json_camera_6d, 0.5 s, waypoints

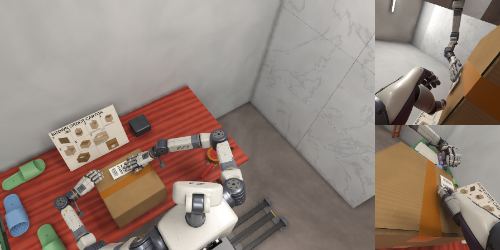R -270 258 1698, -18 58 80, -95 10 -29, 30, tips 55 104 75, 26 144 96, 4 154 101, -18 145 98, -40 123 85. L -490 298 1579, 38 -30 88, -64 59 48, 40, tips 15 -19 125, 21 -74 125, 4 -75 126, -12 -75 121, -28 -77 109. Base. Camera 1724, 2 -56 -83
{"right": {"position": [-0.270, 0.258, 1.698], "rotation": [0.250, 0.808, -0.533, -0.952, 0.105, -0.288], "gripper": 0.030, "thumb": [0.055, 0.104, 0.075], "index": [0.026, 0.144, 0.096], "middle": [0.004, 0.154, 0.101], "ring": [-0.018, 0.145, 0.098], "little": [-0.040, 0.123, 0.085]}, "left": {"position": [-0.490, 0.298, 1.579], "rotation": [0.663, 0.748, -0.035, -0.644, 0.593, 0.483], "gripper": 0.040, "thumb": [0.015, -0.019, 0.125], "index": [0.021, -0.074, 0.125], "middle": [0.004, -0.075, 0.126], "ring": [-0.012, -0.075, 0.121], "little": [-0.028, -0.077, 0.109]}, "base": [0.000, 0.000, 0.000]}

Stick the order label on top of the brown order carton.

{"right": {"position": [-0.286, 0.258, 1.680], "rotation": [0.242, 0.808, -0.537, -0.959, 0.114, -0.261], "gripper": 0.026, "thumb": [0.055, 0.104, 0.075], "index": [0.026, 0.144, 0.096], "middle": [0.005, 0.145, 0.111], "ring": [-0.017, 0.145, 0.097], "little": [-0.040, 0.122, 0.085]}, "left": {"position": [-0.538, 0.300, 1.531], "rotation": [0.663, 0.748, -0.035, -0.644, 0.594, 0.482], "gripper": 0.079, "thumb": [0.015, 0.000, 0.125], "index": [0.021, -0.094, 0.125], "middle": [0.004, -0.095, 0.126], "ring": [-0.012, -0.095, 0.122], "little": [-0.028, -0.096, 0.107]}, "base": [0.000, 0.000, 0.000]}
